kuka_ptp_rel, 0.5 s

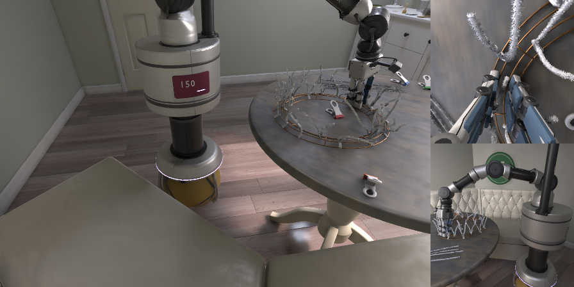R joints -45 72 49 13 51 30, 477 515 315, -3 22 -97, 13 -96 -23, 18. Torso joints 20. Camera 1019 -248 698, -76 30 -58, 38 93 -2

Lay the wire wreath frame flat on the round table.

PTP_REL {A1 0.02, A2 -3.31, A3 2.28, A4 0.15, A5 0.57, A6 0.01}
GRIP(37.7)
